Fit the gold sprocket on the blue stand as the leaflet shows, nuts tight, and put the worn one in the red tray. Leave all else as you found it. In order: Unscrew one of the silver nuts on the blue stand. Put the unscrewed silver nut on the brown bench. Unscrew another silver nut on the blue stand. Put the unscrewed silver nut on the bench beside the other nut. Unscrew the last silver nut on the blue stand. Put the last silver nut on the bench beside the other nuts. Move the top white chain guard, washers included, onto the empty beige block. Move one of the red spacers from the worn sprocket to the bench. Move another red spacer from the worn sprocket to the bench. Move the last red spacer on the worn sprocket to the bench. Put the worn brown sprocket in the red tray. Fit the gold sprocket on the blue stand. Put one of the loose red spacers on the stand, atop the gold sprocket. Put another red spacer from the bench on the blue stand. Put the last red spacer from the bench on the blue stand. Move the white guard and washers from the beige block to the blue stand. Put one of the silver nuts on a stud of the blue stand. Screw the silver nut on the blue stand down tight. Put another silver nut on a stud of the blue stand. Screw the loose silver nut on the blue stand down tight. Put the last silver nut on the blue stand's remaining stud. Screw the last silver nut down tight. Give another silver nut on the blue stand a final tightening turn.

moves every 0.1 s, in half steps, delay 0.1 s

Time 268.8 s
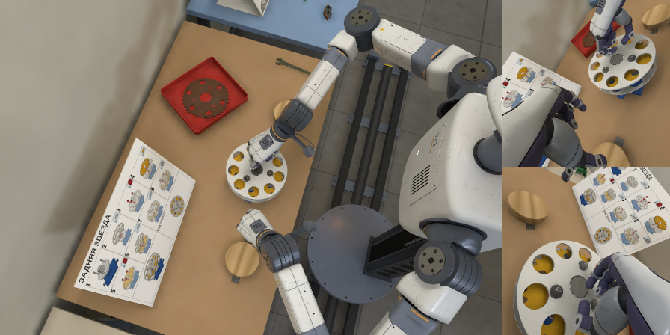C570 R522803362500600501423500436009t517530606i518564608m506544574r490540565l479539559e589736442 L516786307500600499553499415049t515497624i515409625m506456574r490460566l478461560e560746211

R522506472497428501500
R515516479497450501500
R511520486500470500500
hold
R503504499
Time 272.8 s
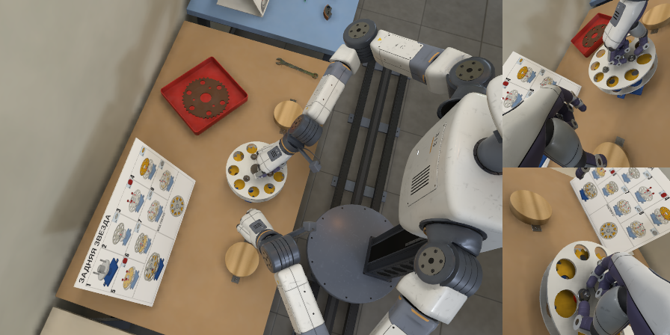C570 R527809357500600499409500458010t517529606i517566608m506542570r490541562l478540556e592748439 L516786307500600499553499415049t515497624i515409625m506456574r490460566l478461560e561746211

Rm500501503r500500502l500500502
Rr500500502
Rr500500502
Rl500500501
R500500500502490501500
R500500500502472501500
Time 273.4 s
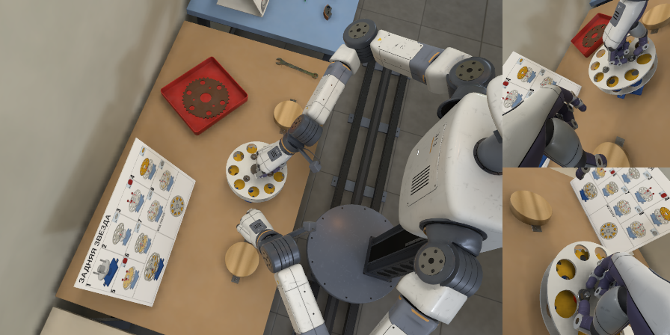C570 R527809357500600499410500457009t517530606i517564608m507543574r490541566l478540558e592748438 L516786307500600499553499415049t515497624i515409625m506456574r490460566l478461560e561746211

R500500500502468501500t501505500i501494500l501499501e488468509
hold
Rt500504500i501494500
R500500500t500499500i500499499
Rt500504497i501493496m500500499r500500499l500500499
Rt502513492i503485491m500500497r500500497l500500498
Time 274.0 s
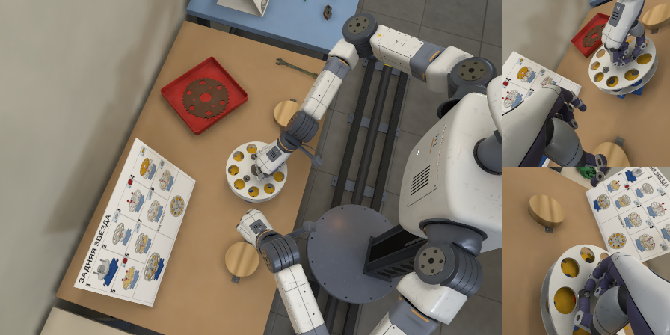C570 R527809357499600500418500443003t518533607i518559608m507543574r490541566l479539559e590743440 L516786307500600499553499415049t515497624i515409625m506456574r490460566l478461560e561746211

Rt503521486i505479485l501500497
Rm500500497r500500497
Rt503523485i505477484m500500497r500500497l501501497
Rm500500497
R502502501501506498500i505477483m500500497r500500497l500500498
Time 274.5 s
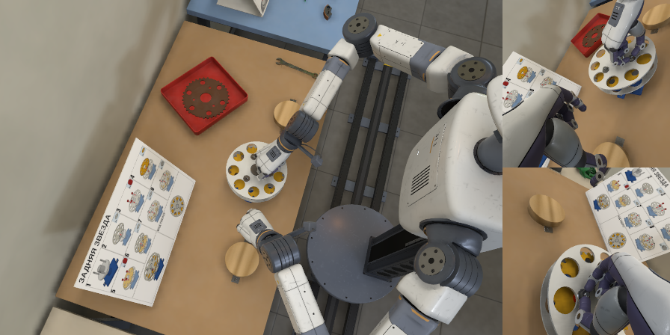C570 R527809357499600500418500443001t518535606i519558608m507543569r490540562l479540555e590743440 L516786307500600499553499415049t515497624i515409625m506456574r490460566l478461560e561746211

R502502501501518498500m500500497l500500498
R502502501500530500500m500500497r500501497l500500498
R502502501500534500500
R502502501500534500500m500501498r500501498l500501498
R502502501500534500500
